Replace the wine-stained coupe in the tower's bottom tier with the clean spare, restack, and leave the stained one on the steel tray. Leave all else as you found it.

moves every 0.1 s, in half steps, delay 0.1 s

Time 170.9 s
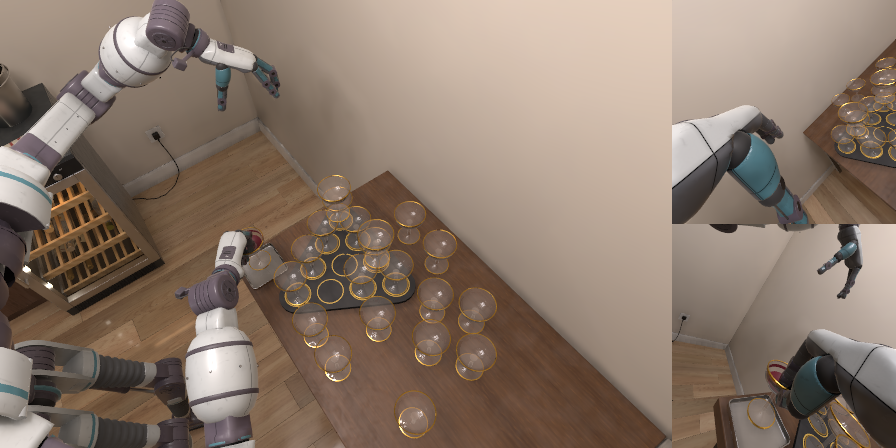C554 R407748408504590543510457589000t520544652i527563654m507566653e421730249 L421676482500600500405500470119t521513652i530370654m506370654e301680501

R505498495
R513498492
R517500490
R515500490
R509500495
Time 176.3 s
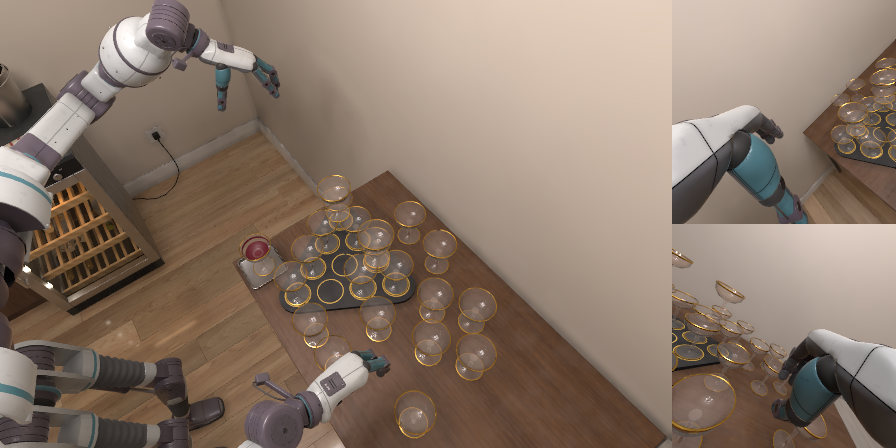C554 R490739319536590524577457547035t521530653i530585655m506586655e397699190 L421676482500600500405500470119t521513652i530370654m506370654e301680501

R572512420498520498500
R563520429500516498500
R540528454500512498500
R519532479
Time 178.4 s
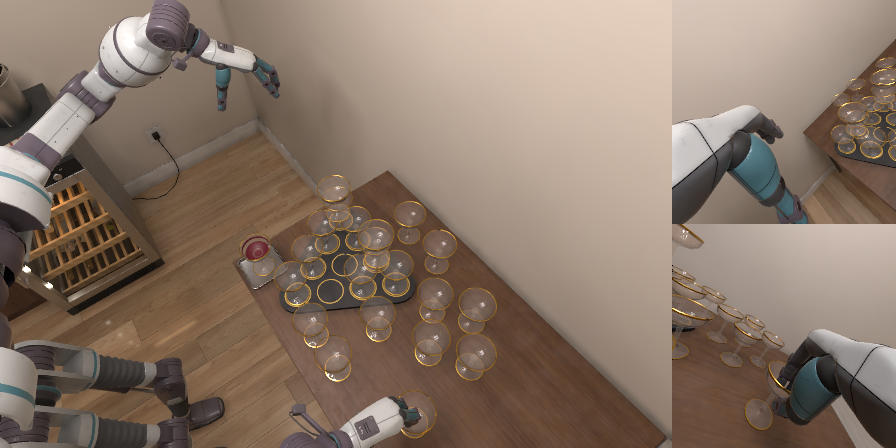C554 R504755302540590518582456536013t521534653i530568655m506567655e387715193 L421676482500600500405500470119t521513652i530370654m506370654e301680501

Rt500503500i500498500m500498500
Rt500503501
Rt499503501i500502501
Rt500506500i500502500
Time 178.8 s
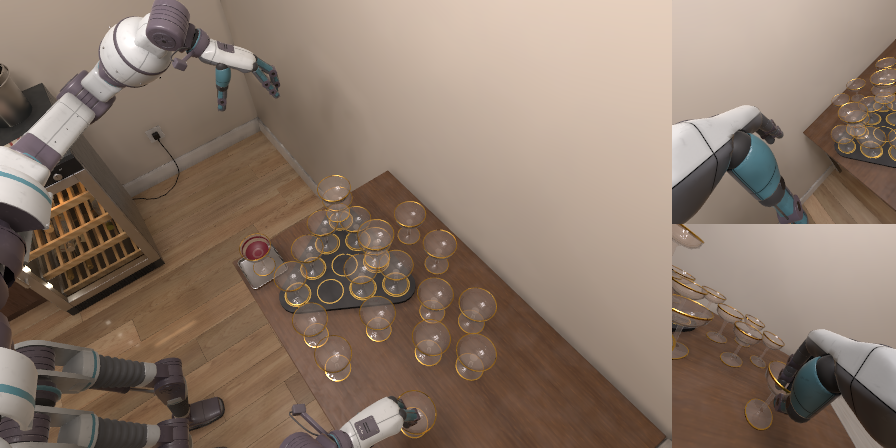C554 R504755302540590518582456536006t522538653i530565655m506565655e387715193 L421676482500600500405500470119t521513652i530370654m506370654e301680501

Rt500503499i500499499
Rt501512497i500491497m500495498
Rt502522493i499484494m500492496
Rt502524491i499484493m501491495
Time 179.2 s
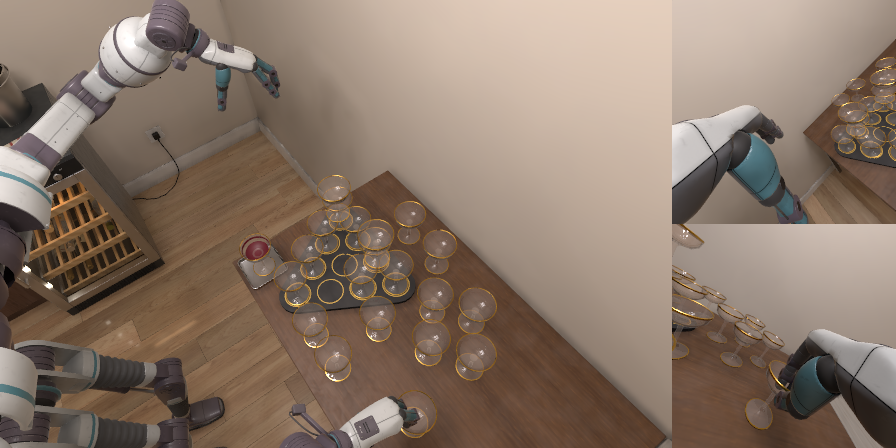C554 R504755302540590518582456536004t522541653i530566655m506565655e387715193 L421676482500600500405500470119t521513652i530370654m506370654e301680501

Rt502519493i500488495m501493496
R500496500
R498484502
R497466508500498500500t501519494
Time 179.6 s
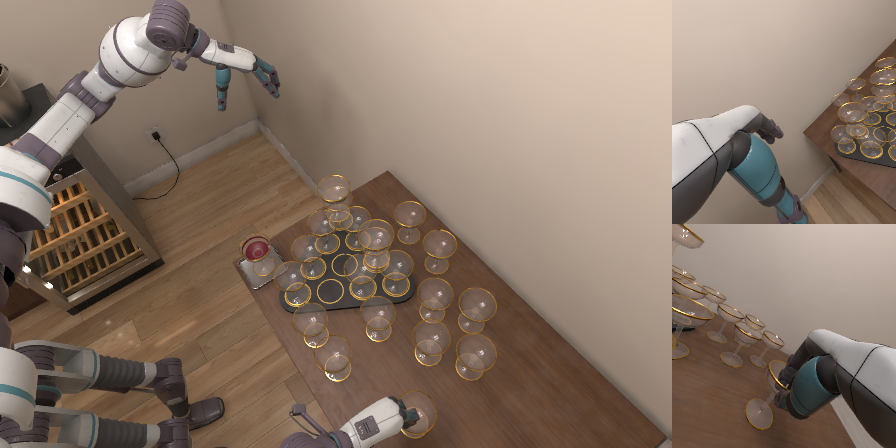C554 R504755302540590518582456536000t522543653i530564654m506563654e387714193 L421676482500600500405500470119t521513652i530370654m506370654e301680501

R488444530500494500500
R481430553500490500500t502520493i499487495
R472424574500488500500t502523492i499486494m500493496
R471424585500486500500t502526491i499484493m500492496
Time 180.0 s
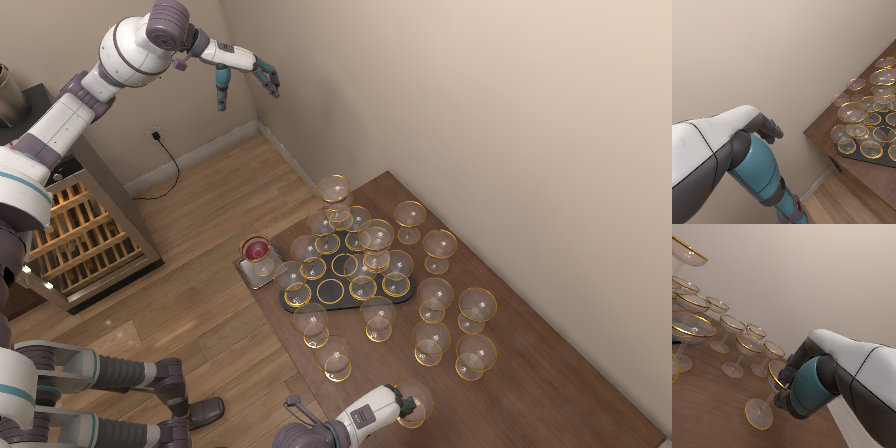C554 R502745307539590519581456539000t522543653i530564654m506563654e391711193 L421676482500600500405500470119t521513652i530370654m506370654e301680501

R469426589500484500500t503527489i498483492m500491495
R469426589500482500500
R469426587500480500500
R469424587502480500500
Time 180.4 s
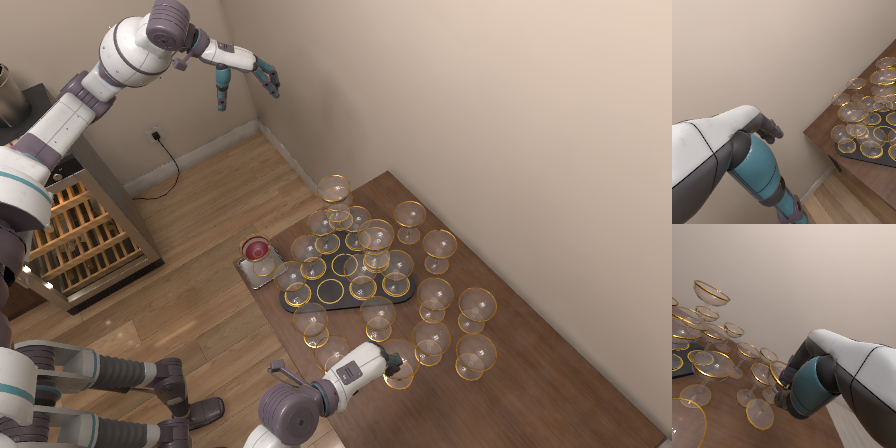C554 R496730325537590523576456548000t521544653i527564654m505563654e400711200 L421676482500600500405500470119t521513652i530370654m506370654e301680501

R469424589502480502500
R469424589500480502500t503525490i503482492
R471426587500478500500
R471426587502478500500
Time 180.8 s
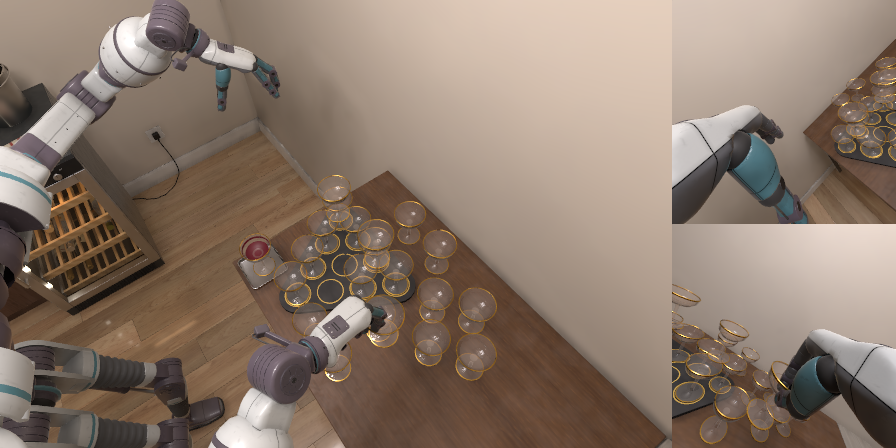C554 R490715343533590528569457558000t521544652i525564654m505562654e412710210 L421676482500600500405500470119t521513652i530370654m506370654e302680501

R469426589502478500500
R469426589500478500500t502525490e560490575
R470430591500480500500
R468434593502480500500
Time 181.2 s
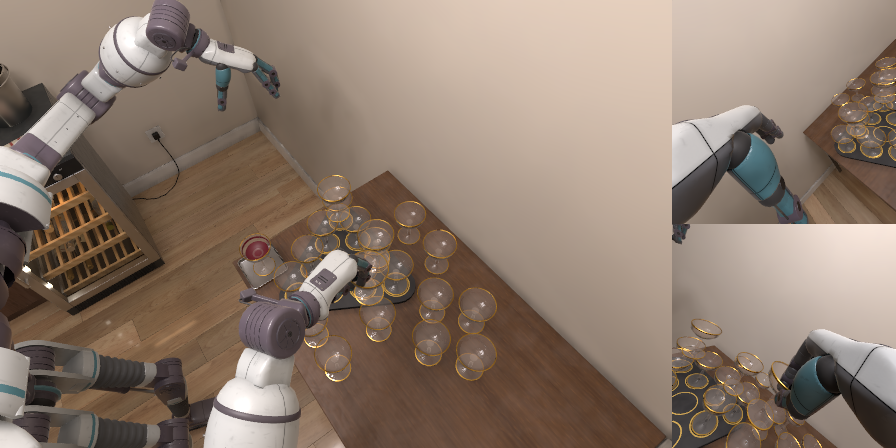C554 R484700361529590533559456568000t521544652i525564654m505562653e424708223 L421676482500600500405500470119t521513652i530370654m506370654e302680501

R467438597502480500500
R465448600500480502500
R465468603500482500500t501525491
R466492605502484500500
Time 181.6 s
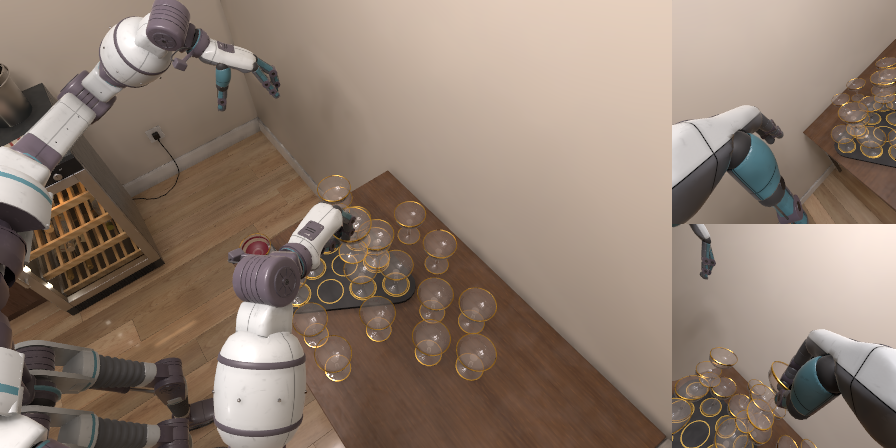C554 R478689378525590536551456574000t521544652i525564654m505562653e435704241 L421676482500600500405500470119t521513652i530370654m506370654e302680501

R468532595502486500500e510528575
R474566576502488500500e491546554
R483598551502492500500e475558524
R492612527502496500500e468560502
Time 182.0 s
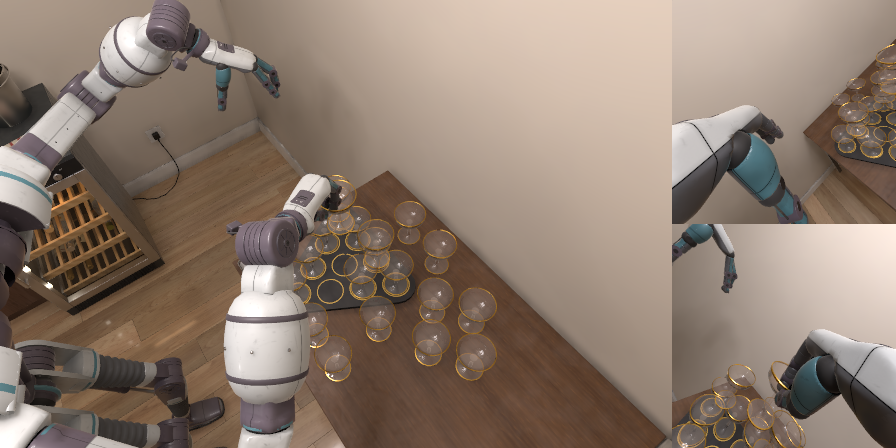C554 R470692401520590539542457580000t521544653i525564654m505562654e439708257 L421676482500600500405500470119t521513652i530370654m506370654e302680501

R495620511t500525490i503481491m501493496e464556485
R499620504e472532469
R500618500i500482492e473526467
R500618498i495488495
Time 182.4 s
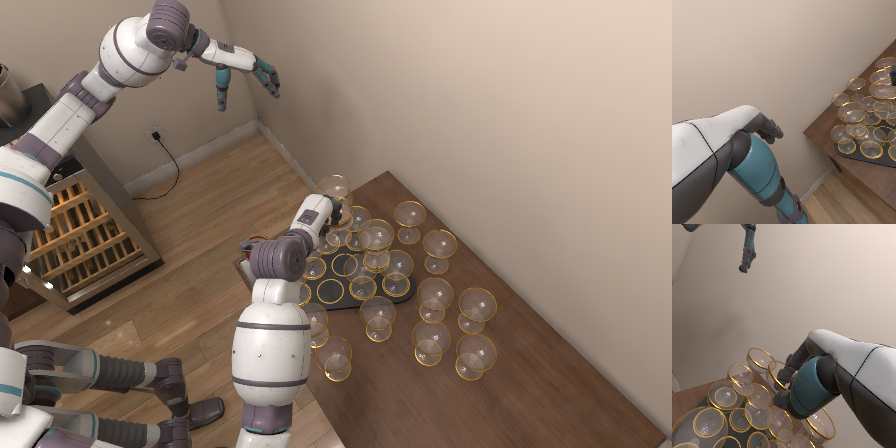C554 R469716405519590539541456580001t523542653i534562654m505564654e433717255 L421676482500600500405500470119t521513652i530370654m506370654e301680501

R500620498t498528489i498487494m502491495
R502606500t501526490i503482492m502492496
R500582500
R500552500t499526490i496486493m500490495
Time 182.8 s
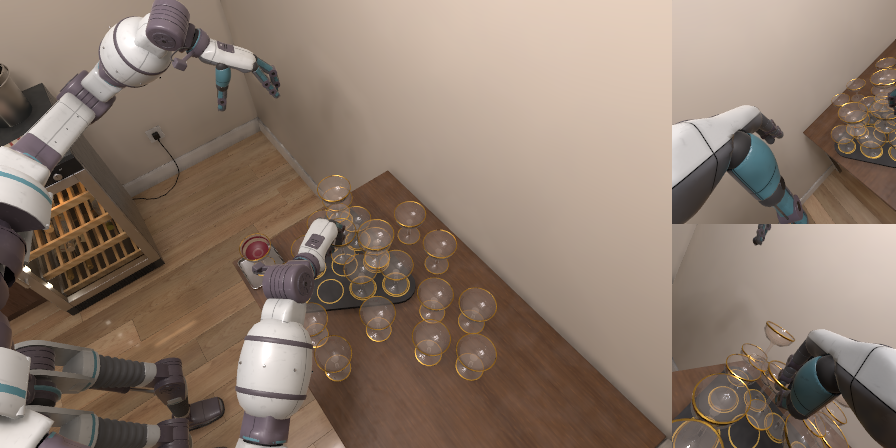C554 R469739405519590539541456580000t521543653i533563654m507564654e426725251 L421676482500600500405500470119t521513652i530370654m506370654e301680501

R500522500i493492496
Rt501529489i495490495m500489494
Rt502527490i498485493
hold
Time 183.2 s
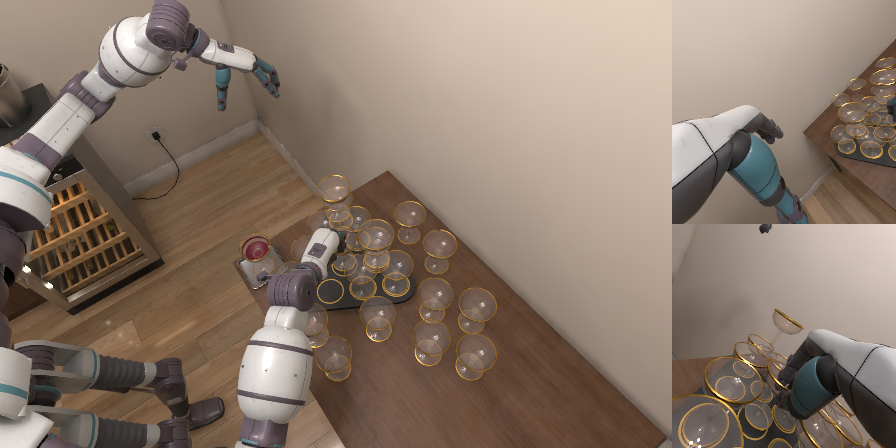C554 R469746405519590540540456580000t520543652i530563654m506564655e424728251 L421676482500600500405500470119t521513652i530370654m506370654e301680501

hold
R500504498
R499510496502498500500t503526491i499484493
R501518496502498502500
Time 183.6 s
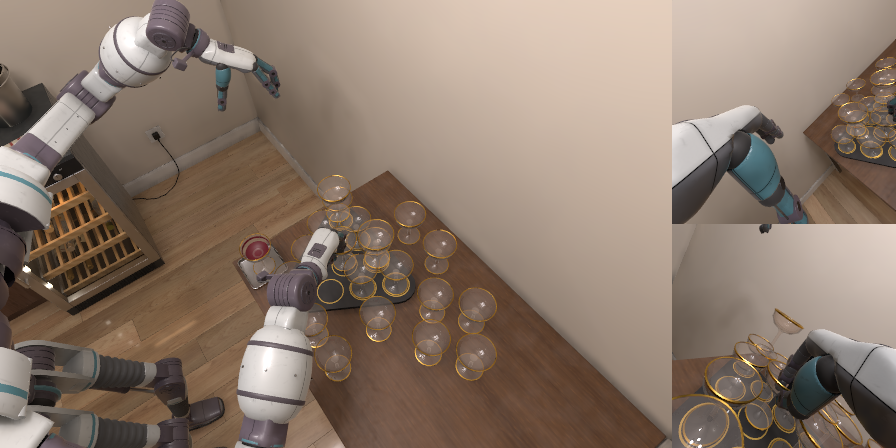C554 R469746405519590540540456580000t520544652i530563654m506564654e424728251 L421676482500600500405500470119t521513652i530370654m506370654e301680501

R501524496504498501500
R500522498t504525490i501483492
R500516500
hold
